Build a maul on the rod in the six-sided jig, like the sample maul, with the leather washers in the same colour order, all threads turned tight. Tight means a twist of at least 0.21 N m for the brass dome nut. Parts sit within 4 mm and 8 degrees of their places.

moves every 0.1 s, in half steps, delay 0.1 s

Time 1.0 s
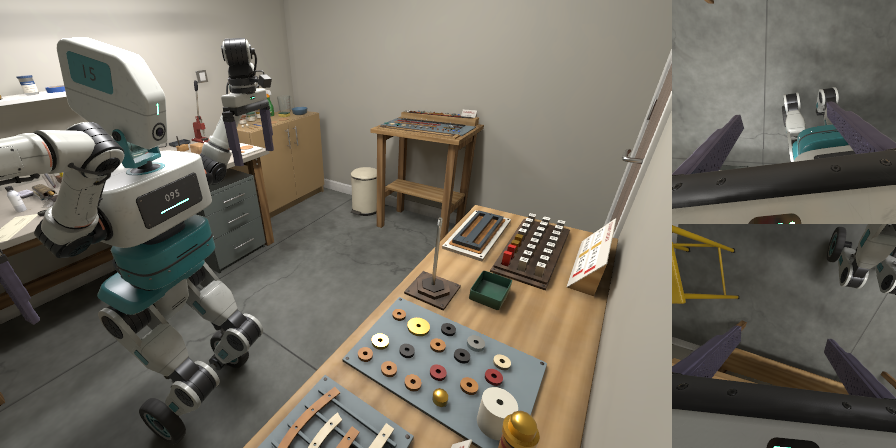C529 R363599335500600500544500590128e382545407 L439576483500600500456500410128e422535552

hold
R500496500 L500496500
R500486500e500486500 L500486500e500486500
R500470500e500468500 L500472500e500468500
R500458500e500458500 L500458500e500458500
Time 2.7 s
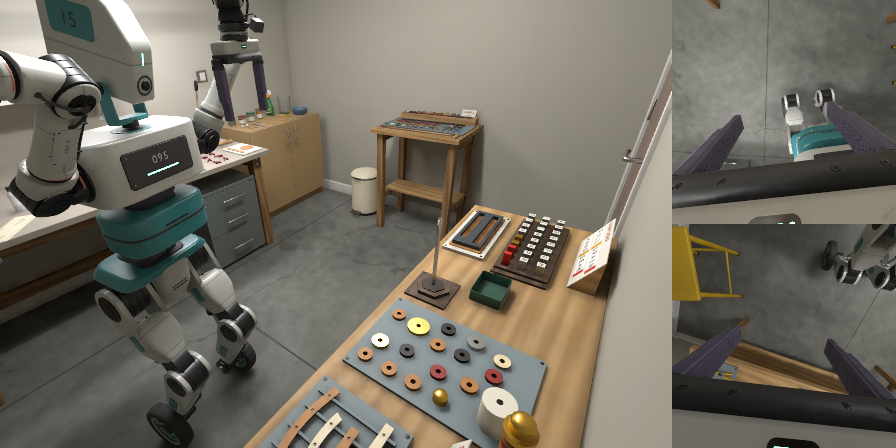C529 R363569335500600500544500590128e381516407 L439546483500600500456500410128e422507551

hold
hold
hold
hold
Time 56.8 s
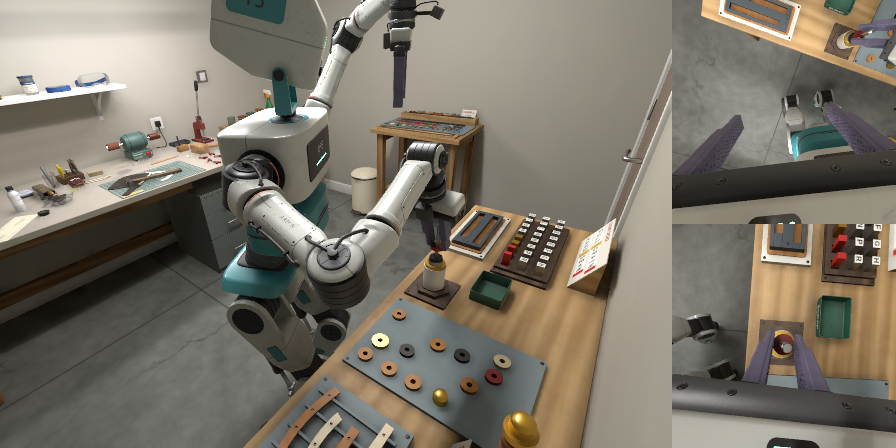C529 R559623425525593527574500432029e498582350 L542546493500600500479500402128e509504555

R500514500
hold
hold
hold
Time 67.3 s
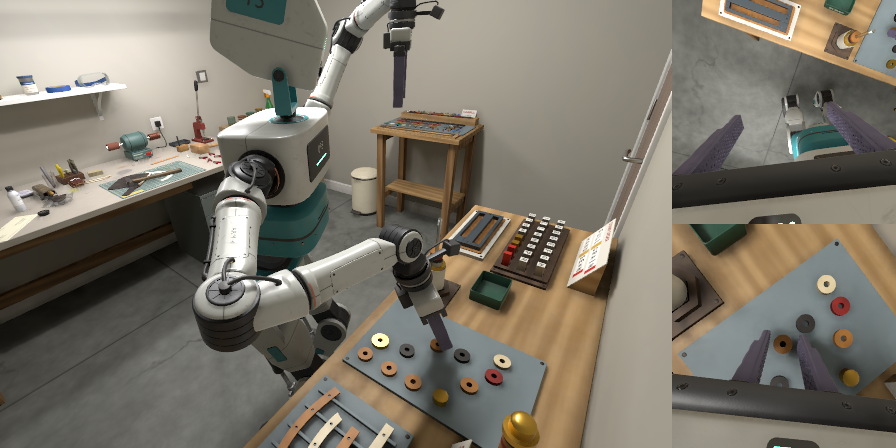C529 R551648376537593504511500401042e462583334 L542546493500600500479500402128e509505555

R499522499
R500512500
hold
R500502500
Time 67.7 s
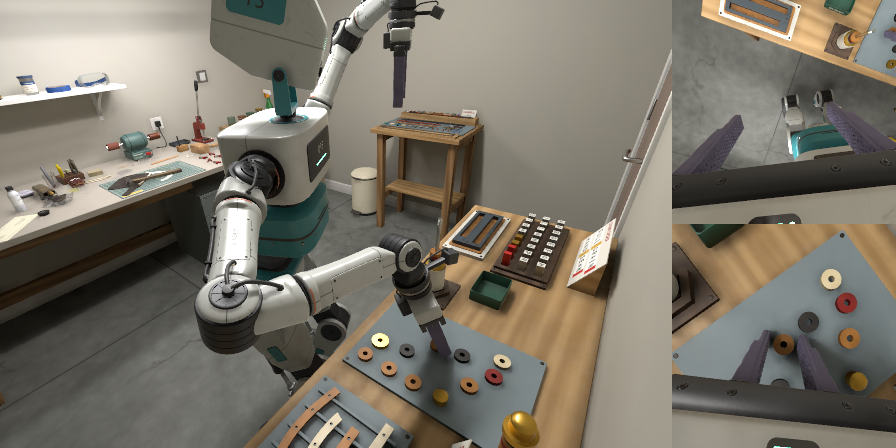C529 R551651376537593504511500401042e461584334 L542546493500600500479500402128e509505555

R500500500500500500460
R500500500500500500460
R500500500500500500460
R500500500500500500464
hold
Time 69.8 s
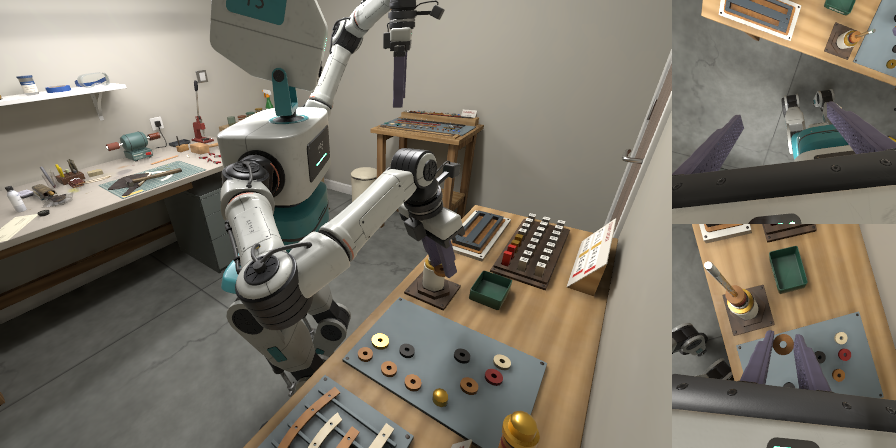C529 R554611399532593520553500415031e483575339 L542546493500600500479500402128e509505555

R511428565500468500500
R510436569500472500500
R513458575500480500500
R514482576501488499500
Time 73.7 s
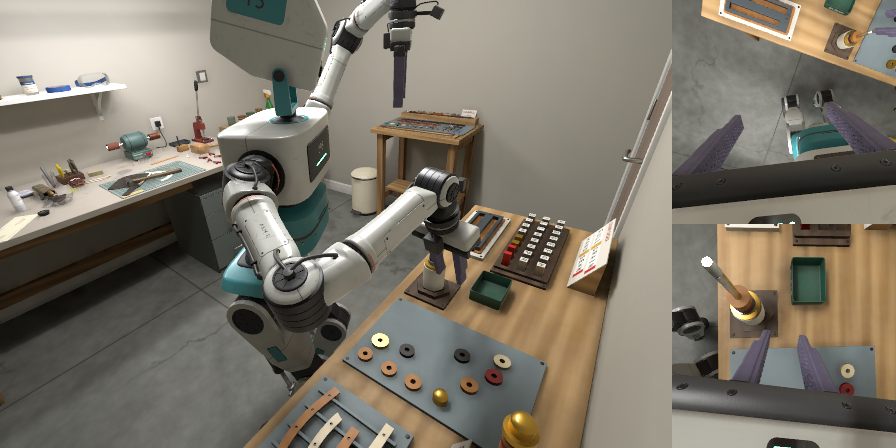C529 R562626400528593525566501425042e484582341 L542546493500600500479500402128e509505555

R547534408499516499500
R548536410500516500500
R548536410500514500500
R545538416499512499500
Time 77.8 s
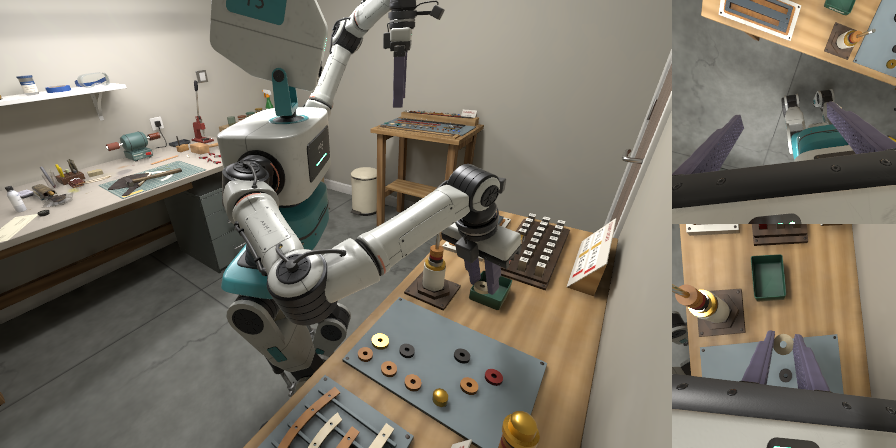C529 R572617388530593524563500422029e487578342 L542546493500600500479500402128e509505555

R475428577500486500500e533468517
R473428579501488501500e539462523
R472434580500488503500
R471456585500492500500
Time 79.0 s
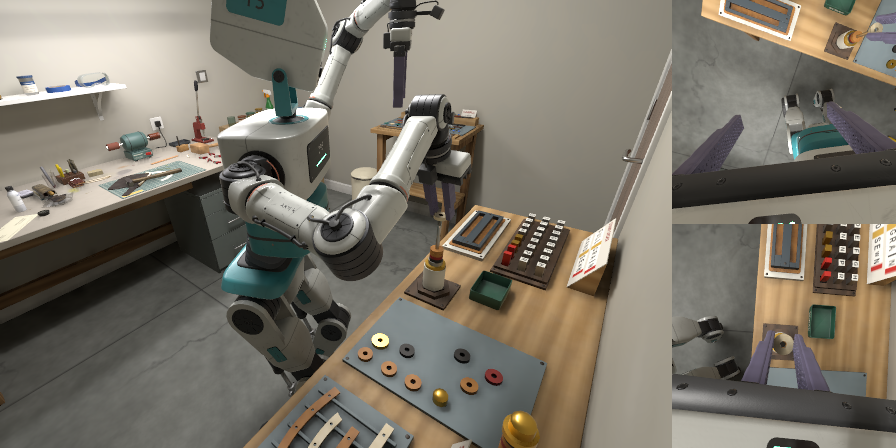C529 R559599425525593527574500432029e502570352 L542546493500600500479500402128e509505555

hold
hold
hold
R500510500
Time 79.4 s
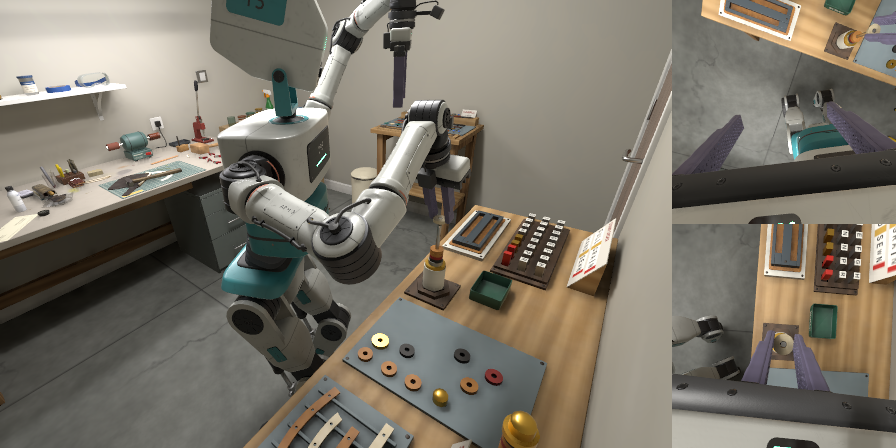C529 R559600425525593527574500432029e502570352 L542546493500600500479500402128e509505555

R500526500
R500548500
R500564500
R501566499
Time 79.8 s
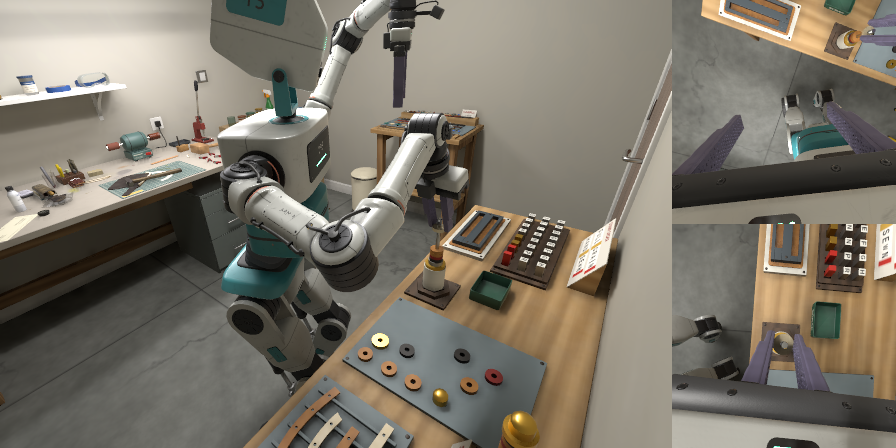C529 R559608425525593527574500432029e501573351 L542546493500600500479500402128e509505555

R500558500
R499540501
R500524500500500500513
hold
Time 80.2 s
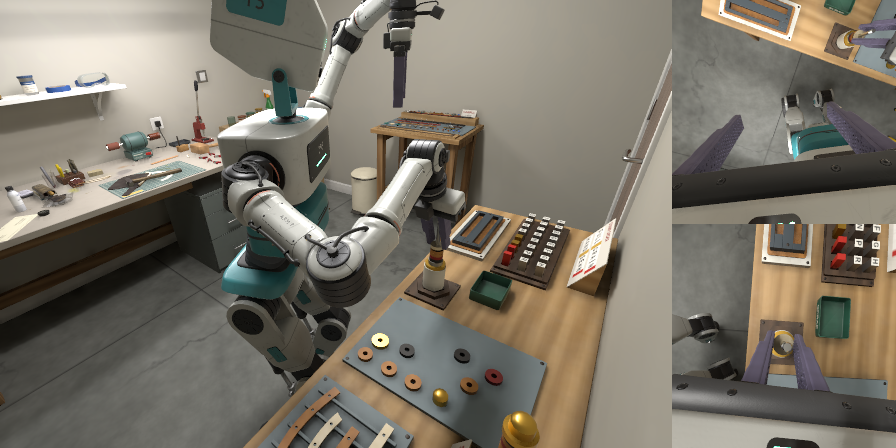C529 R559619425525593527574500432029e499579350 L542546493500600500479500402128e509505555

R500502500
hold
hold
R500500500
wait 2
R491496489
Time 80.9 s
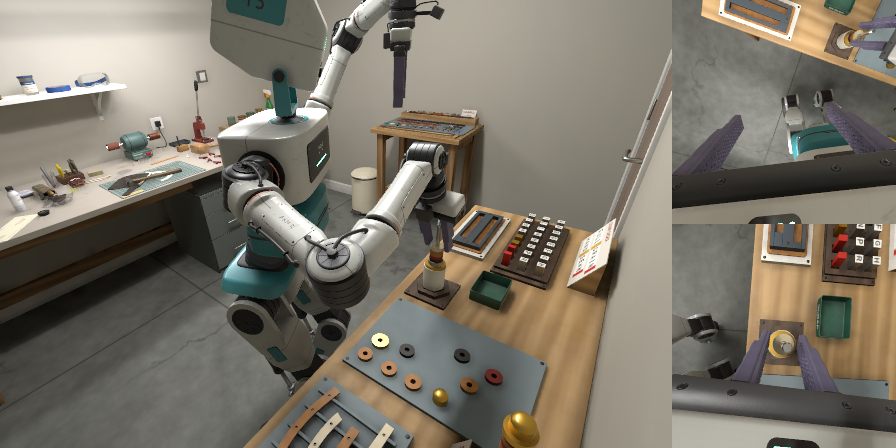C529 R559620425525593527574500432042e499580350 L542546493500600500479500402128e509505555

R476494475
R457496455500504500500
R442502436500506500500
R434516428500508500500
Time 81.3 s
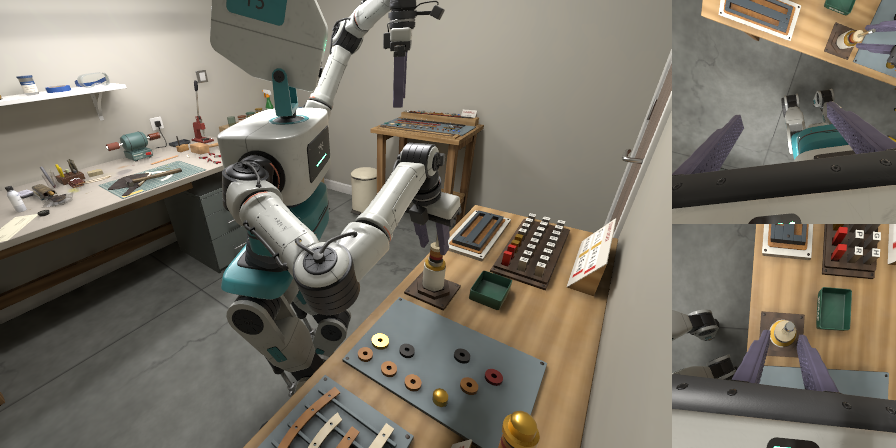C529 R552619418526593527572500431042e487579342 L542546493500600500479500402128e509505555

R432530426500512500500
R432536426501514501500
R431536425501514501500
R431538425499514501500
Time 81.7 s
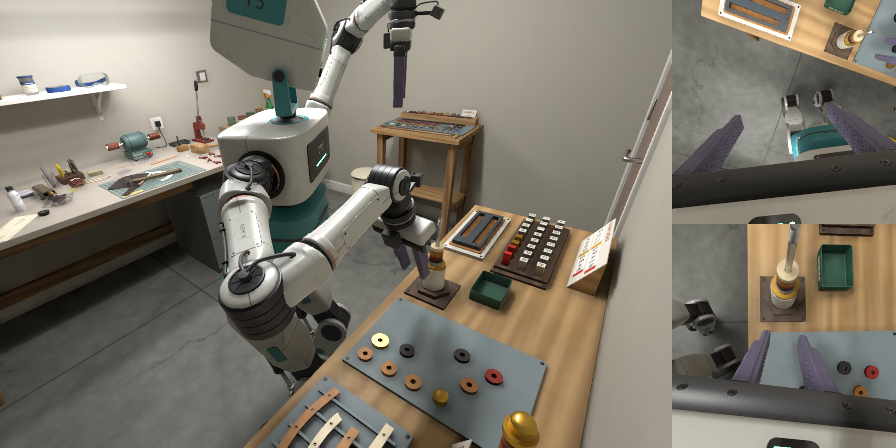C529 R539624403529592525567500425042e468579335 L542546493500600500479500402128e509505555

R431538425499514501500
R432536423499514501500
R432536423500514500500
R436540430500512500500
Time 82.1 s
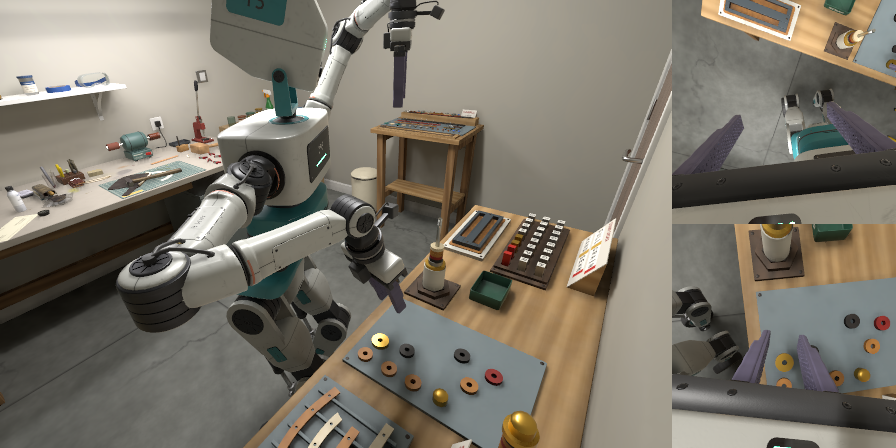C529 R524632387531593522558500419042e439569333 L542546493500600500479500402128e509505555

R445542438499510501500e425458528
R462538459500506503500
R481530477
R491518489
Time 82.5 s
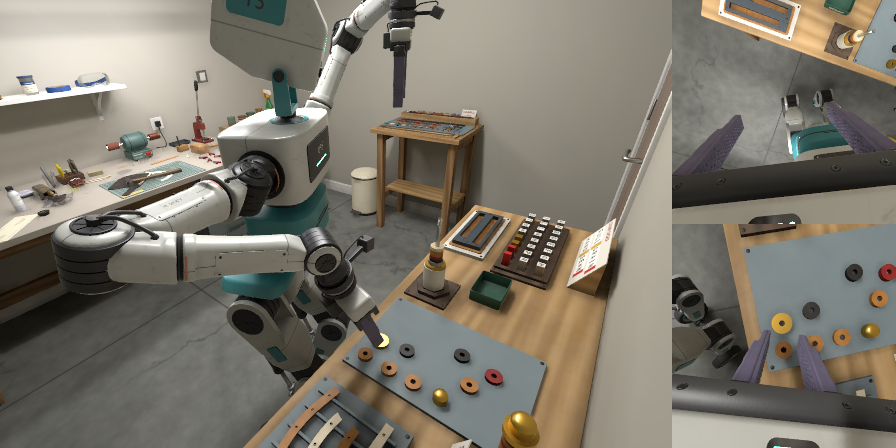C529 R512641374532593520552500415042e421559339 L542546493500600500479500402128e509505555

hold
hold
hold
R500512500
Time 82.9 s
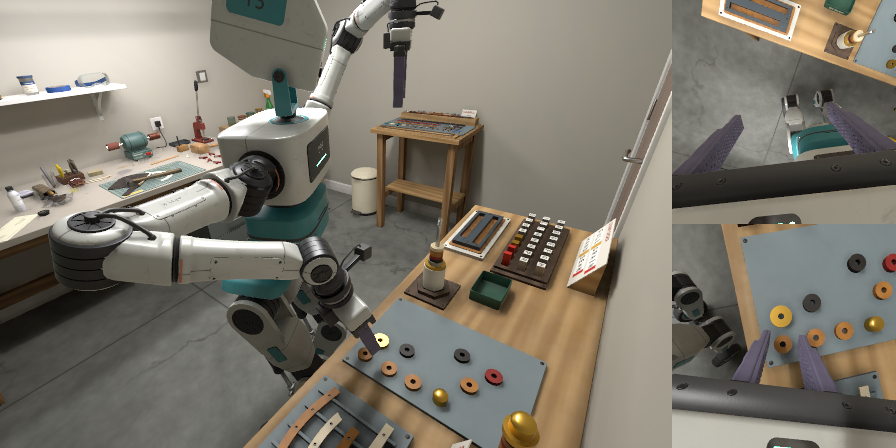C529 R511643373532593520552500415042e420559339 L542546493500600500479500402128e509505555

R499524499
R500530500
R500528500
R500522500
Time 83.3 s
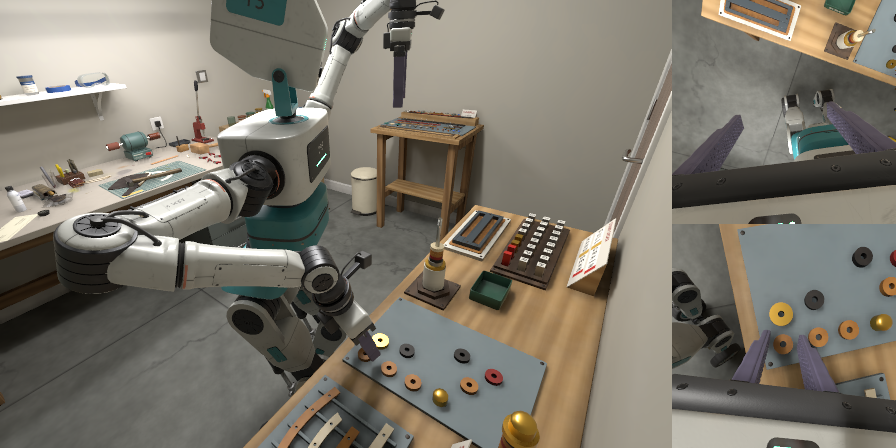C529 R511648373532593520552500415042e422559339 L542546493500600500479500402128e509505555

R500514500
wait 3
R500500500500500500460
R501500499500500500460
R501500499500500500460
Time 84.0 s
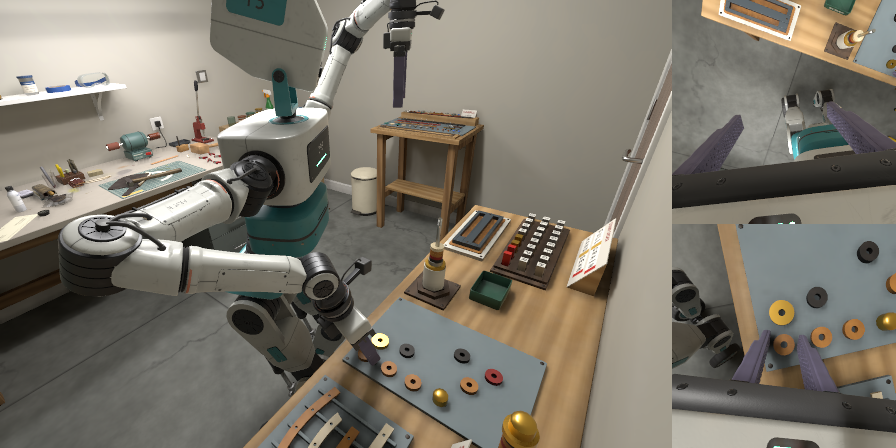C529 R511651373532593520552500415042e423560338 L542546493500600500479500402128e509505555

R500500500
R500500500500500500460
hold
hold
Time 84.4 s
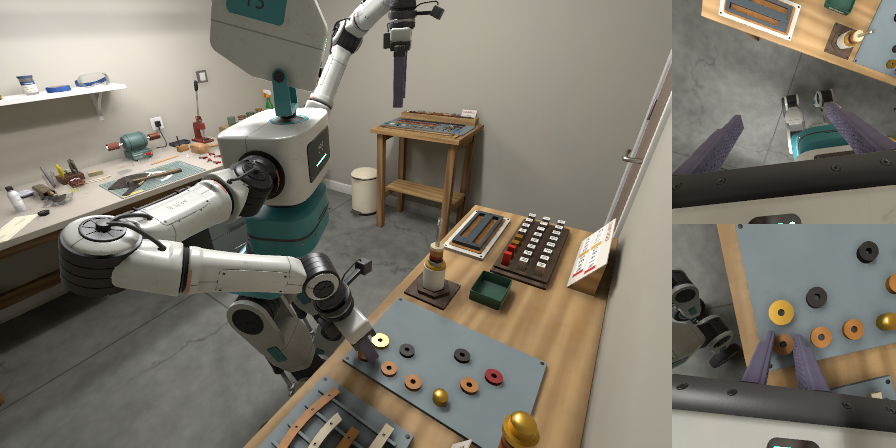C529 R511651372532593520552500415029e423560338 L542546493500600500479500402128e509505555

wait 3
R500486500
R500470503
R507444510
R519426520500496500500
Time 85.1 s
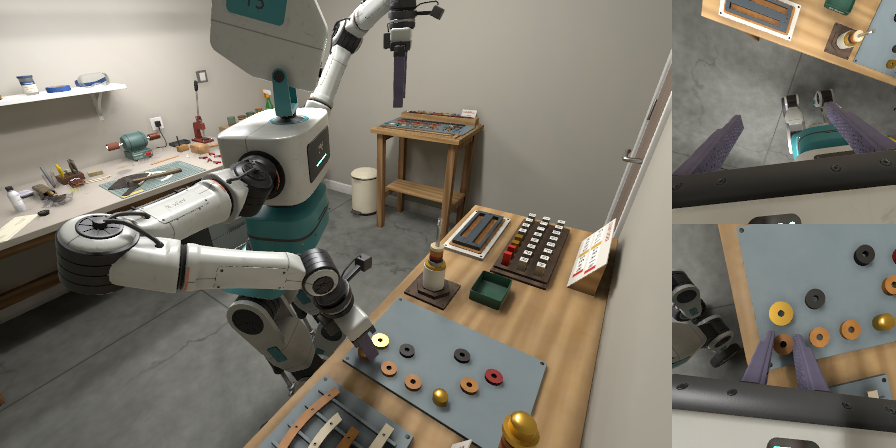C529 R511648373532593520552500415029e422559339 L542546493500600500479500402128e509505555

R534424537500492500500
R547430552500490500500
R555434559500488500500
R556436560501488499500
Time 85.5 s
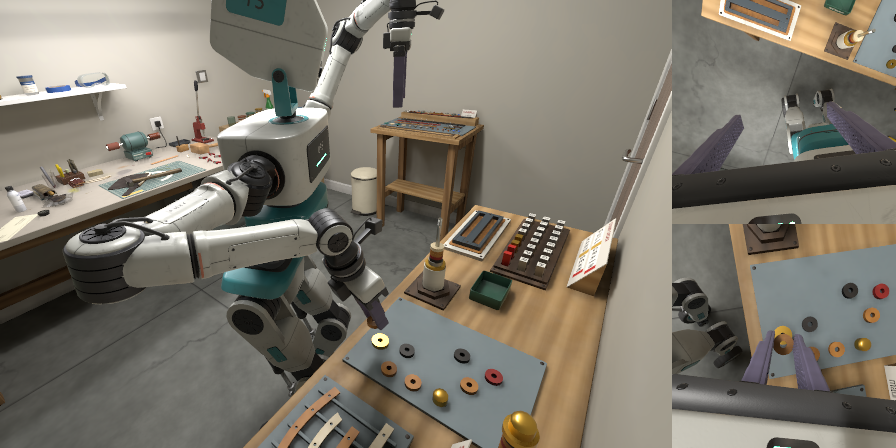C529 R518632380531593521556500417029e429564336 L542546493500600500479500402128e509505555

R555436562501490499500
R555436562500490500500e623532494
R558436561500488500500
R558436561500488500500
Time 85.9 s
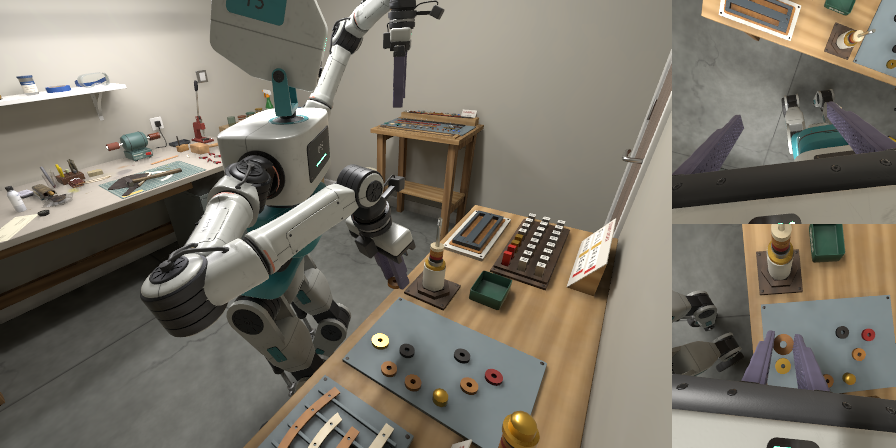C529 R530617394529593523563500422029e453573332 L542546493500600500479500402128e509505555

R555438562500490500500
R555438562501490499500
R556438563501488499500
R559444563500490497500
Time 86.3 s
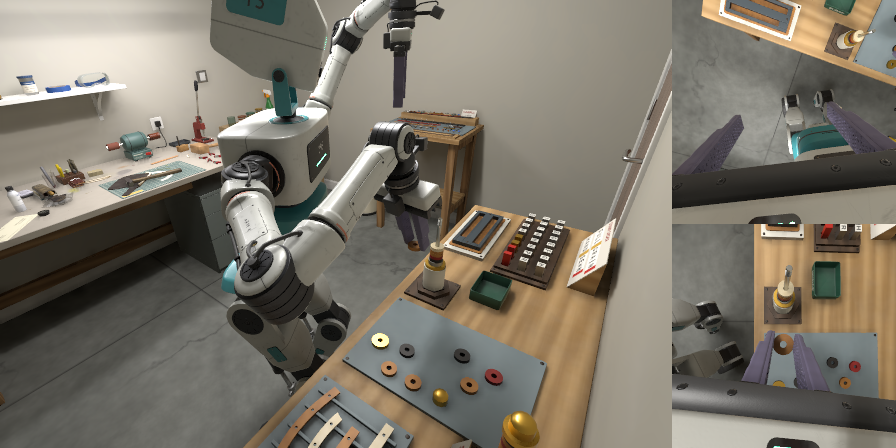C529 R542603407526593526569500428029e480573338 L542546493500600500479500402128e509505555

R560466564499494499500
R558488564500496500500
R544498549501498499500
R528504529
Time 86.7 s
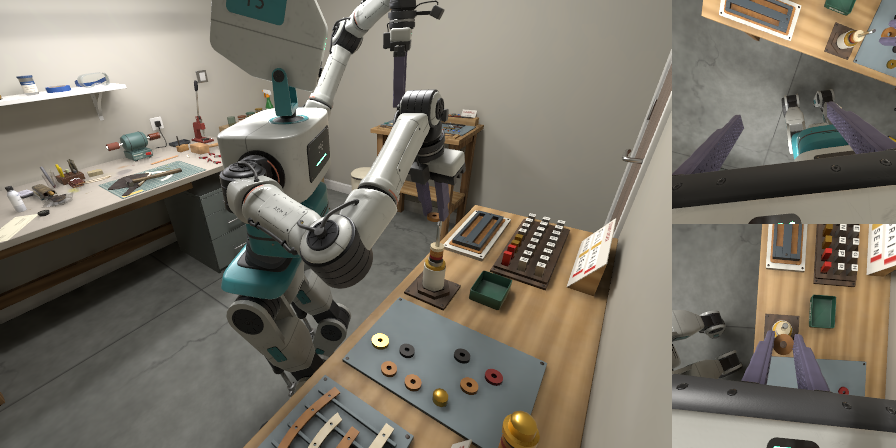C529 R555595421524593527573501432029e500569350 L542546493500600500479500402128e509505555

R513512512
R503520503
R500522500
R499518499
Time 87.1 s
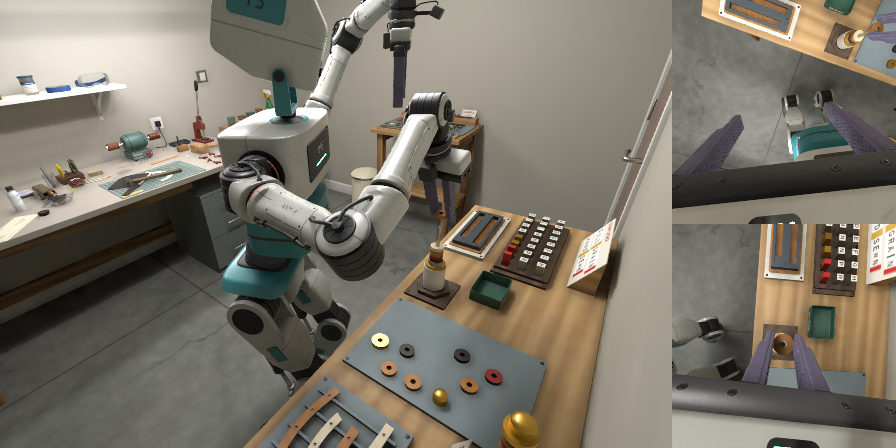C529 R559597425525593527573500432029e503570353 L542546493500600500479500402128e509505555

R499512499
hold
hold
hold
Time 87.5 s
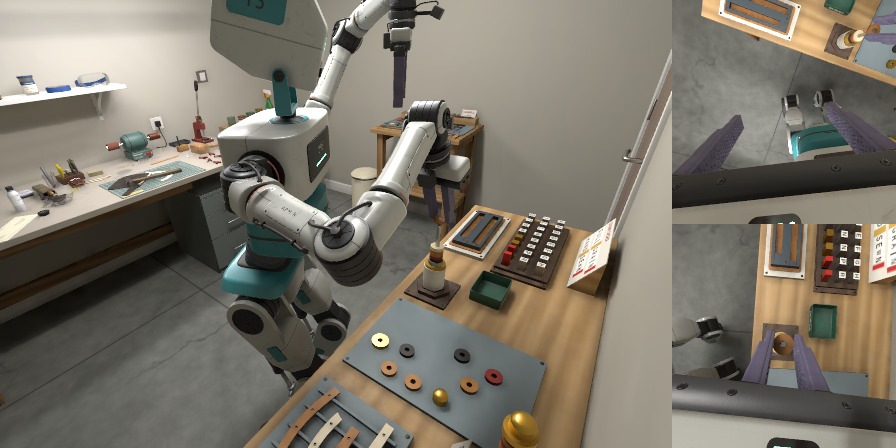C529 R559600425525593528573500432029e503572352 L542546493500600500479500402128e509505555

R500510500
R500522500
R500542500
R500558500
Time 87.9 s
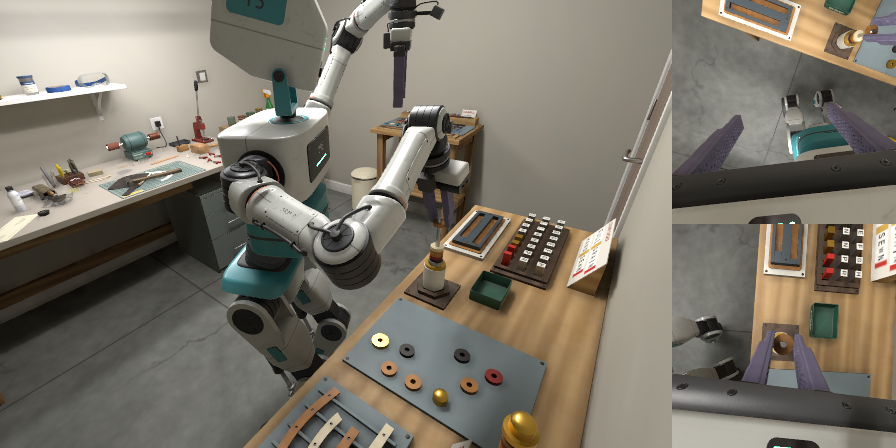C529 R559603425525593527573500432029e502573352 L542546493500600500479500402128e509505555

R500560500
R500552500
R500536500
R500522500500500500513
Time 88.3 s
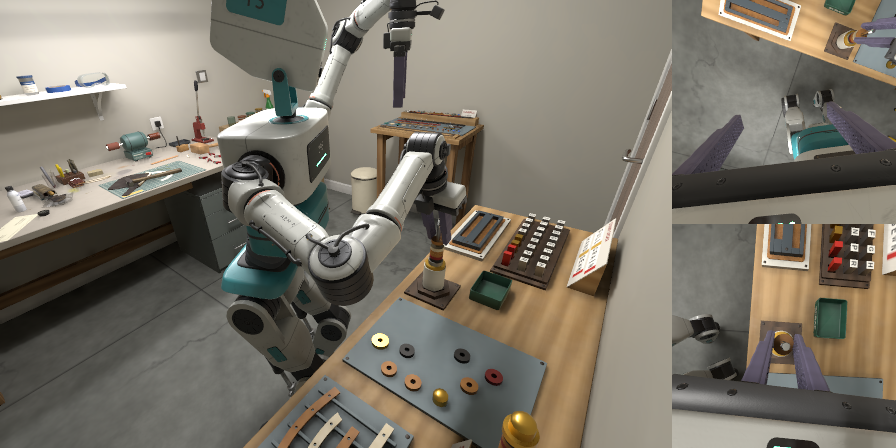C529 R559616425525593528573500432029e500579350 L542546493500600500479500402128e509505555

hold
R500502500
hold
hold
